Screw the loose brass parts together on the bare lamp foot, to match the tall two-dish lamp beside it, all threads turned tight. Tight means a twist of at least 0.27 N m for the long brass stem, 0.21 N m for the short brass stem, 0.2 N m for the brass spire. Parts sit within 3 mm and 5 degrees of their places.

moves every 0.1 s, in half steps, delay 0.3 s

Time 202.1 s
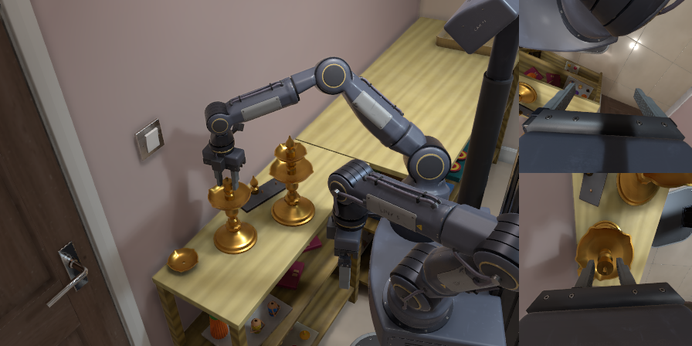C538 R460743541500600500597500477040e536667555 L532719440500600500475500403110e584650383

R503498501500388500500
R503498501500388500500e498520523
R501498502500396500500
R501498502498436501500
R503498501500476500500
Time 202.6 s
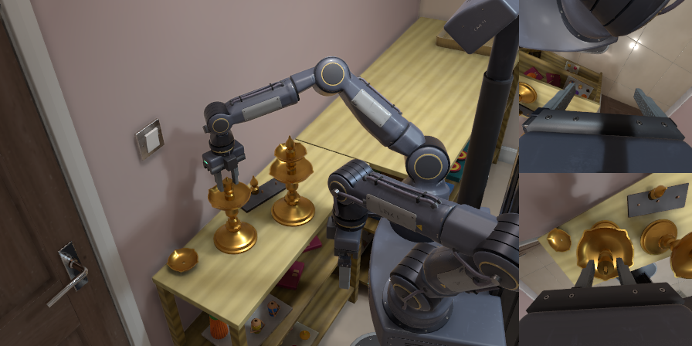C538 R460743541500600500568500573040e535671560 L532719440500600500475500403110e584650383

hold
R502500499500500500500
R502500499500500500460
hold
hold
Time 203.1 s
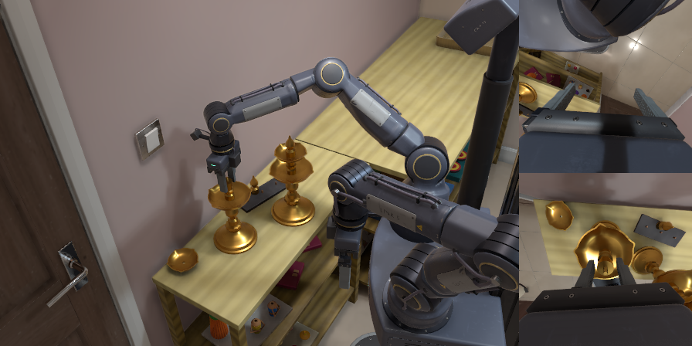C538 R460743541500600500544500590040e535672562 L532719440500600500475500403110e584651383

hold
hold
hold
R502498499498508501500
R502498499498546501500
R502498499498588501500
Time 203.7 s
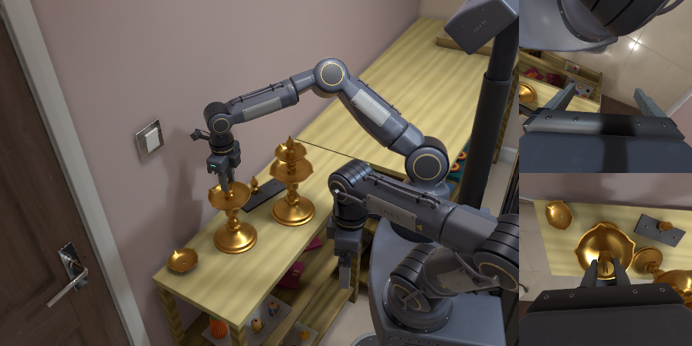C538 R460743541500600500544499590028e535672561 L532719440500600500475500403110e584651383

R502498499498608501500
R502498499500614500500
R502498499501612502500
R502498499501612502500
R502498499501614502500
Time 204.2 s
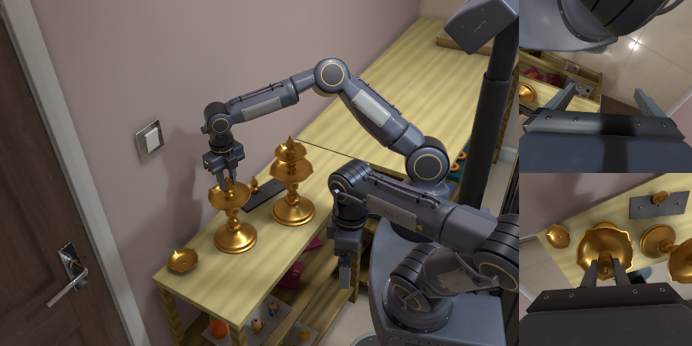C538 R460743541501600500584500555028e535670559 L532719440500600500475500403110e584651383

R502498499501612502500
R503498501501614502500
R503498501500612500500
R503498501500614500500
R503498498502612499500
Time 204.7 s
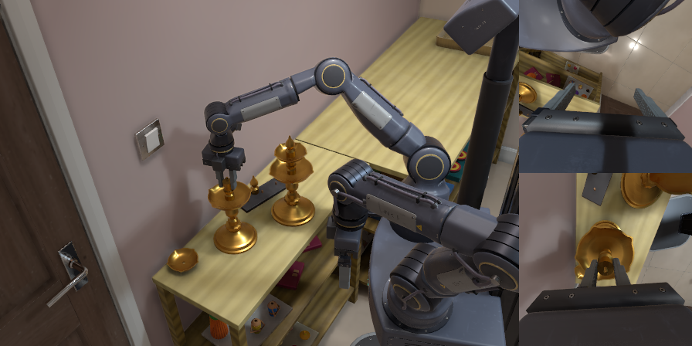C538 R460744541500600500589500455028e535667554 L532719441500600500475500403110e584651383

R503498498502612499500
R503498498502614499500
R503498498502612499500
R503498498502612499500
R503498498502612499500
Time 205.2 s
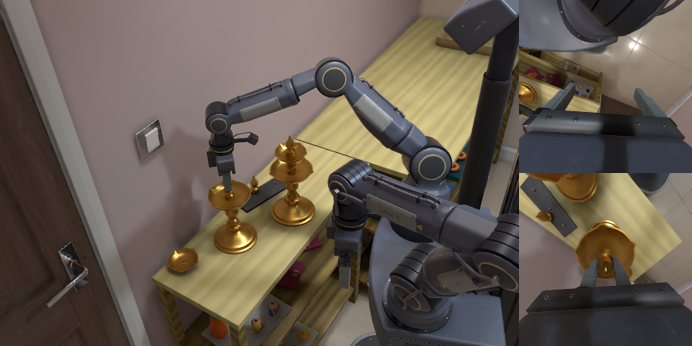C538 R460744541500600500497500400028e536663547 L532719441500600500475500403110e584651383

R503498498502614499500e497498481
R503498498499614498500
R503498498499614498500
R503498498499612498500
R503498498499612498500
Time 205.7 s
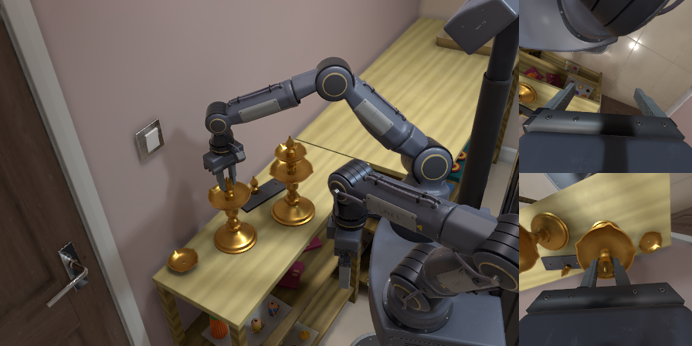C538 R460744541499600500412499452028e536662541 L532719441500600500475500403110e584651383

R503498498499614498500
R503498498499612498500
R503498498499612498500
R503500498499614498500
R502500499499614498500
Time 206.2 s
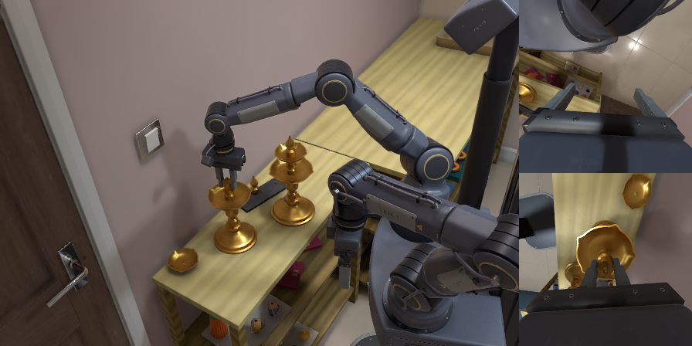C538 R460744541500600500414499551028e535661534 L532719440500600500475500403110e584651383

R502500499499606498500
R502498499500566500500
R502498499500526500500
hold
hold
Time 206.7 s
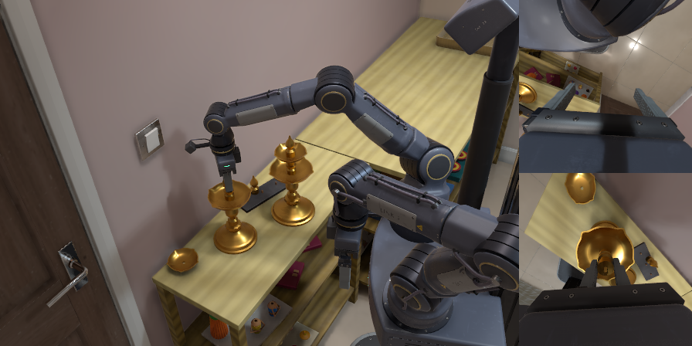C538 R460744541500600500487500599028e534662528 L532719440500600500475500403110e584650383

R502498499500498500512
hold
hold
hold
R503500501500492500500
R503500501499456498500
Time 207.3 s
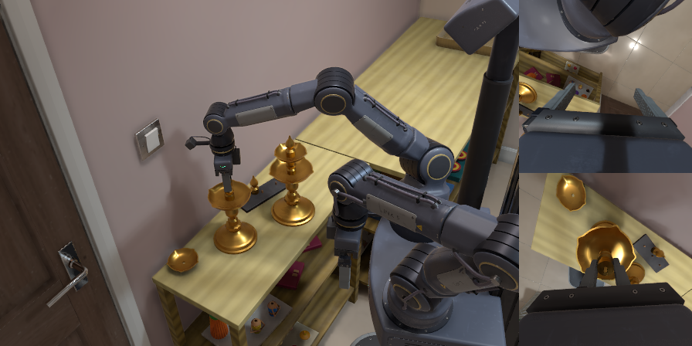C538 R460744541500600500499500600030e534662527 L532719440500600500475500403110e584650383

R504500502500416500500
R502498503498394501500
R503498501500390500500
R501498502500390500500
R502498499500390500500
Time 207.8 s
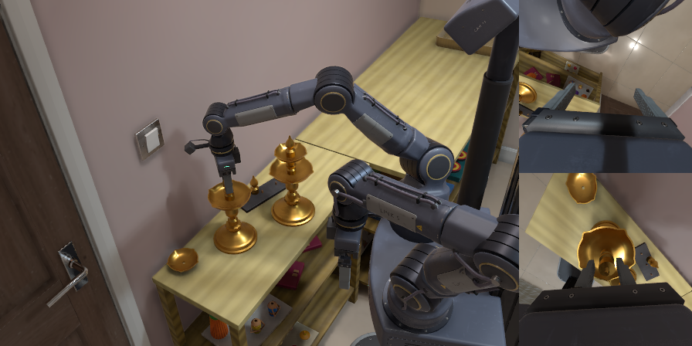C538 R460744541500600500459500591040e534662531 L532719440500600500475500403110e584650383

R501498502500392500500
R503498501500392500500
R503498501500390500500
R503498501500392500500
R503500501499392498500
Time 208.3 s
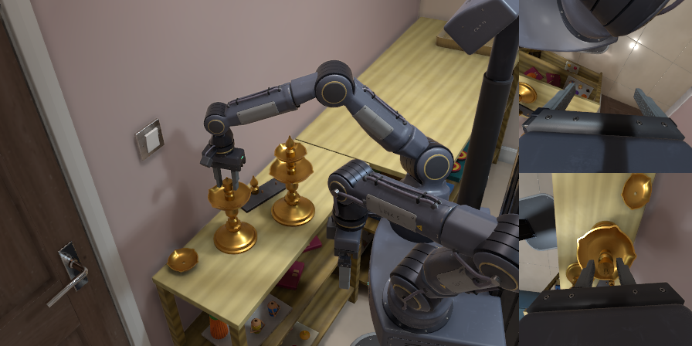C538 R460744541500600500403500525040e535662536 L532719440500600500475500403110e584650383

R503500501499392498500
R503500501500390500500
R503498501498392501500
R503498501500390500500
R500498500500392500500
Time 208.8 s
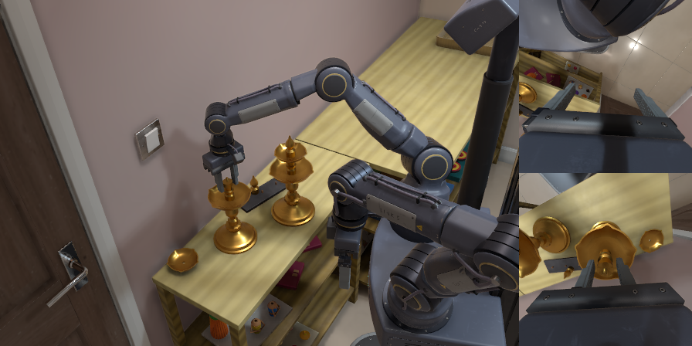C538 R460744541500600500435500424040e535663544 L532719440500600500475500403110e584650383

R502498499500392500500
R503498501500392500500
R503498501500392500500
R503500501500398500500
R502500499500436500500
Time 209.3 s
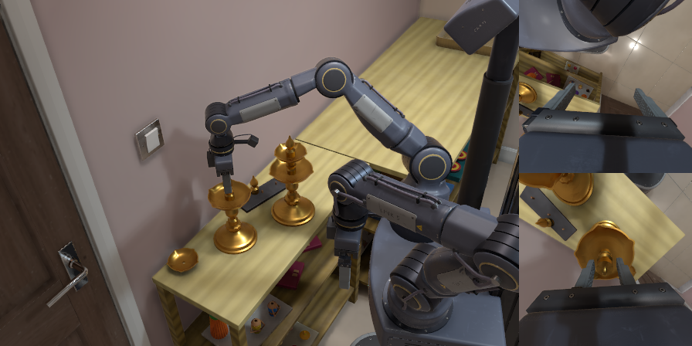C538 R460744541500600500529500404040e536665550 L532719440500600500475500403110e584651383

hold
hold
R503498501
hold
hold
